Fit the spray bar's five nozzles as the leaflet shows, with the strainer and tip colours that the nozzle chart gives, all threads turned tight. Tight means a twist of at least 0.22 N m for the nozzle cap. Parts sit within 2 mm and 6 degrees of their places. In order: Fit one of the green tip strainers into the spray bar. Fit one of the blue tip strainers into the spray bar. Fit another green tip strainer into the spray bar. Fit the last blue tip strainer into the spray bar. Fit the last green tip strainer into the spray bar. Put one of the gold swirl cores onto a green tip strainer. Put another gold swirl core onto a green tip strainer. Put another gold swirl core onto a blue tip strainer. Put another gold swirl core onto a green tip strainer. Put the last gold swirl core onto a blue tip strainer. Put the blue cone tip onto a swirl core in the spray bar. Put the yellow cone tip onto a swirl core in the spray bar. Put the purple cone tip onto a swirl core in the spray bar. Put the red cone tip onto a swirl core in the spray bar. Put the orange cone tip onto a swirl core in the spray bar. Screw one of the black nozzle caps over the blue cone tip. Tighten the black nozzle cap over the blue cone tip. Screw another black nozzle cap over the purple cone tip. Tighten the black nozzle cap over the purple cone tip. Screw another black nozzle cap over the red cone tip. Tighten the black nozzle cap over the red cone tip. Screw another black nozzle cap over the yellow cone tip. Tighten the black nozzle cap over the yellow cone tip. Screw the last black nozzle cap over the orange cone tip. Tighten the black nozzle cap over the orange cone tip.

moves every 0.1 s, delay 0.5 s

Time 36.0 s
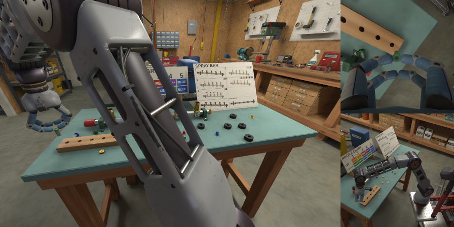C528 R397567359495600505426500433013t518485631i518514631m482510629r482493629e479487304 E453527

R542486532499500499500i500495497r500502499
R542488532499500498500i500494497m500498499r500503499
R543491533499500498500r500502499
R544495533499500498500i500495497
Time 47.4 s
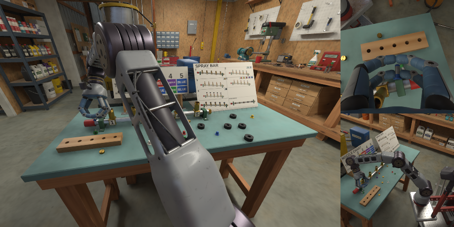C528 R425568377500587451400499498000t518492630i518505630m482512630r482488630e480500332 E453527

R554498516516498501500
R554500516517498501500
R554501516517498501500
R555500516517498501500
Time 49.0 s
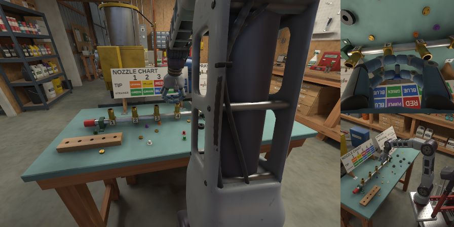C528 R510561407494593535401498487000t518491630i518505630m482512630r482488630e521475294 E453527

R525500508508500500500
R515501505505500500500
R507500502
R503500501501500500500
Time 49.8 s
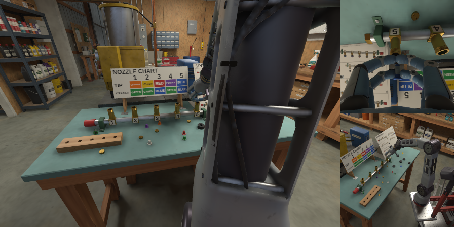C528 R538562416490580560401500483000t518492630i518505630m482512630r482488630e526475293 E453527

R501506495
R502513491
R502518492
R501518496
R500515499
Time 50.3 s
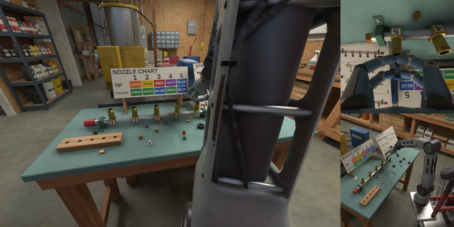C528 R538562416490579560401500483000t518492630i518505630m482512630r482488630e526475293 E453527

R500510500
R500506500i500497499
hold
Rt500502499
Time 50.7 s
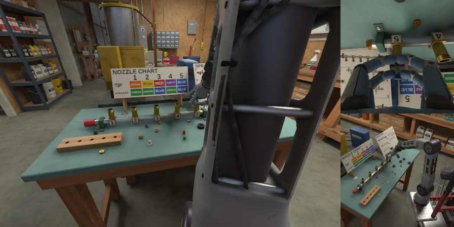C528 R539568413490579560401500483000t518492630i518505630m482512630r482488630e526475293 E453527

hold
hold
Rt500500499i500500499m500498499r500502499
Rt500494500i500507500m500503500r500497500
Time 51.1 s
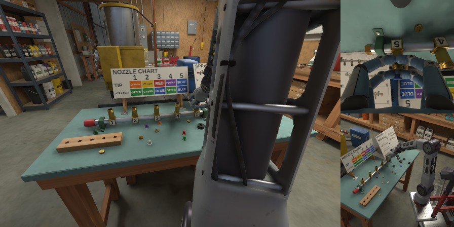C528 R539570413490579560401500483000t518492630i518504630m482512630r482488630e527475294 E453527

Rt500488501i500516501m500508501r500491501
Rt500486502i500518501m500510501r500490501
Rt500491501i500513500m500510501r500489501
Rm500509501r500491501
Rm500507501r500496500
Rt500500499m500501500r500500501
Rr500502500
R500500500m500498500
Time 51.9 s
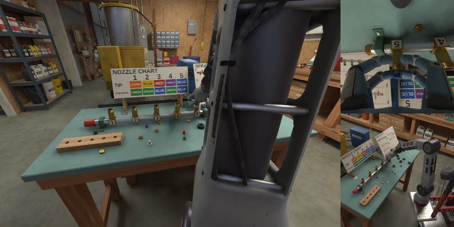C528 R539570413490579560401500483019t518481631i518516631m482517630r482483630e527475294 E453527

Rm500498500
hold
hold
R498490499500499500500t500496500i500504500m500504500r500496500
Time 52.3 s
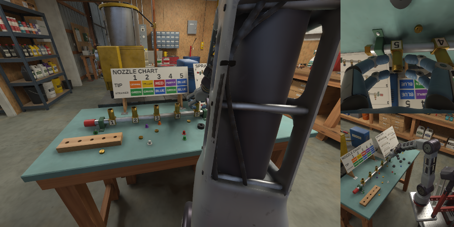C528 R539571413490579560401500483029t518477631i518523630m482525631r482476631e527475294 E453527

R494480498499498500500t500492500i500507500m500508500r500492500
R481473493496494498500t500490502i500510502m500511502r500489502
R467476487493491497500t500489507i500512507m500512507r500488507
R456482482492488496500t500490510i500512511m500512511r500488511
R450493481491487496500t500489514i500512514m500512514r500490513
R447499480490487496500t500489510i500511510m500511510r500489510
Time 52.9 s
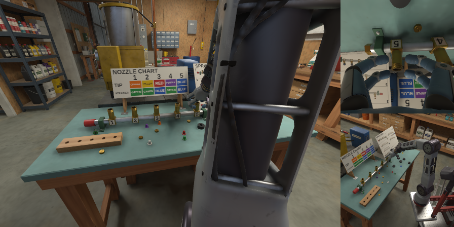C528 R538568413490579560402500482033t518476630i518524630m482524631r482476631e527475294 E453527

R446500480490487496500t500489505i500510505m500510505r500490505
R446499480491487496500t500489501i500510501m500510501r500489501
R447500480491487496500t500489500i500511500m500510500r500489500
R447500480491487496500t500488500i500512500m500511500r500488500
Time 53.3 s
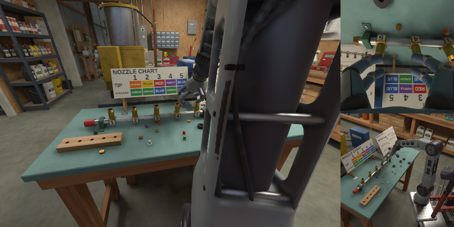C528 R522560406486586549405503468065t518460641i518541641m482541641r482459641e523474286 E453527

R447500480491487496500t500490500i500511500m500510500r500489500
R446499480491487496500m500507500r500493500
R446500480490487496500
R446500481490487496500
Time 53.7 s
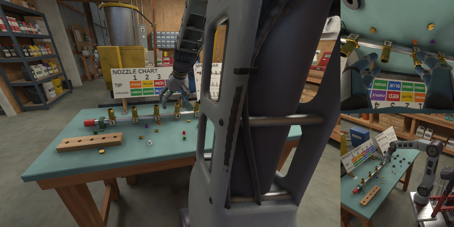C528 R503560399484591537412504453087t518448646i518551646m482552647r482448646e522474285 E453527

R446500481491487496500
R446500480491487496500
R447500480491487496500
R446500480491487496500
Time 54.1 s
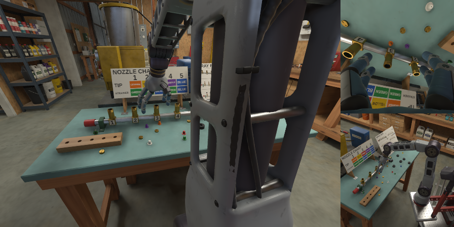C528 R481560390485596523421503438111t518437647i518563647m482563647r482437647e519474288 E453527

R446500480491488496500
R446501480490488496500
R446500480490487496500
R446500481491487496500
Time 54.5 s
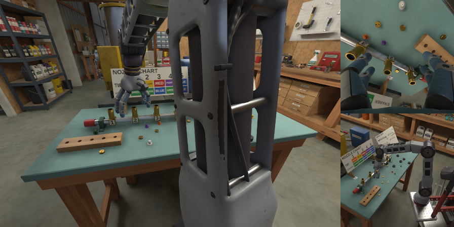C528 R457560380490599507436499424112t518436647i518564646m482563647r482436647e510476296 E453527

R447503481491487496500
R452514483491488496500
R460526485492490496500
R475533490495493497500
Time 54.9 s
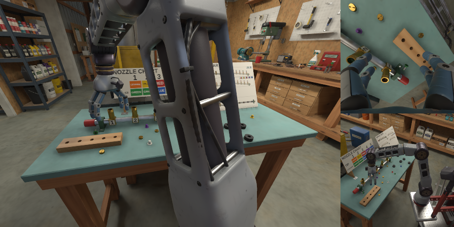C528 R438560373496600494447493415112t518436647i518564646m482563647r482436647e501479302 E453527

R489533495497496499500
R498525499499498500500
R499517501
R500508500
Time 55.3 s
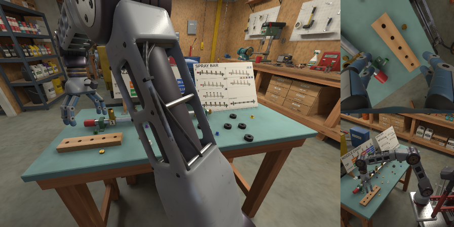C528 R416565364505598481463485408112t518436647i518564646m482563647r482436647e482489312 E453527

R500504500500500500500
hold
hold
hold
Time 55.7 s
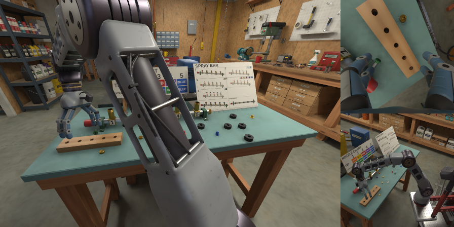C528 R413575363508597479467483407112t518436647i518564646m482563647r482436647e478492315 E453527

R500506500
R499513500
R499515500
R499510500
R500505500
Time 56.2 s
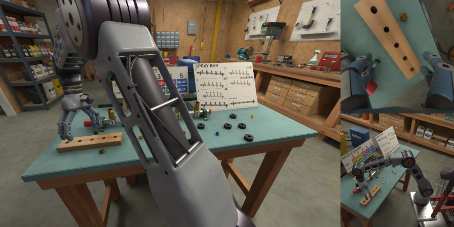C528 R413577363508597479467483407112t518436647i518564646m482563647r482436647e477492315 E453527

R501503499
R502503496
R503503493
R504502491
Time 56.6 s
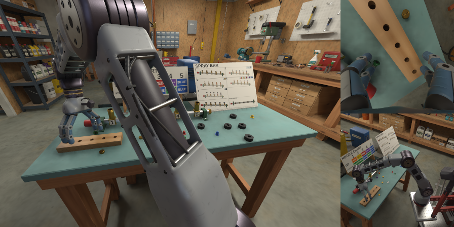C528 R413581363508598479467483407112t518436647i518564646m482563647r482436646e477493316 E453527

R505502490r500505502
R505501491r500506502
R504500493r500504501
R502500496
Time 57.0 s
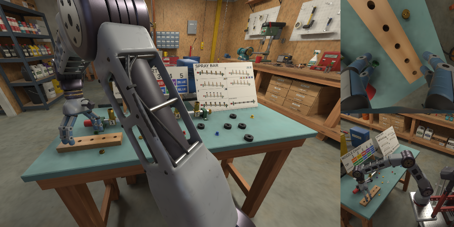C528 R414581362508598480467484407112t518436647i518564646m482563647r482431645e477492315 E453527

R500499498r500500499
R500494500r500499500
R500489500
R500488500r500499500
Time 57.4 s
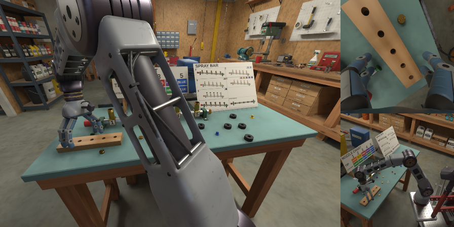C528 R415582358508598479467483407112t518436647i518564646m482563647r482437647e479490313 E453527

R500492500
R500496500
R500498500
R500499500
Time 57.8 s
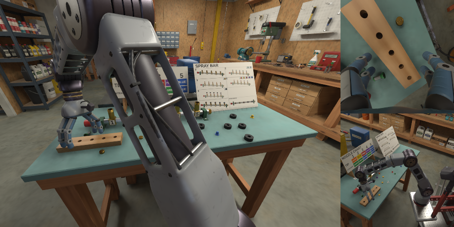C528 R416580358508598479467483407112t518436647i518564646m482563647r482436647e480490312 E453527

hold
hold
R500497501502503501500t500504500i500496500m500497500r500503500
R499493502504507503500t500507500i500493500m500493500r500507500
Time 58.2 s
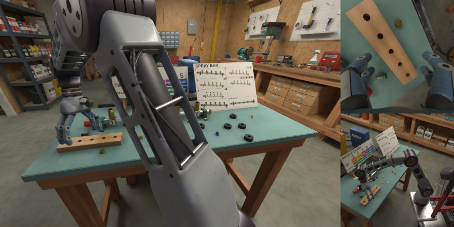C528 R416577358508598479467483407112t518436647i518564646m482563647r482436647e480489312 E453527

R498492505508513506500t500510500i500490500m500490500r500510500
R497496508511518508500t500510500i500489500m500489500r500511500
R496498510514522509500i500488500m500489500r500512500
R495501511516524510500t500505500i500488498m500488498r500512498
R494502511517525510500t500504500i500488494m500488494r500512494
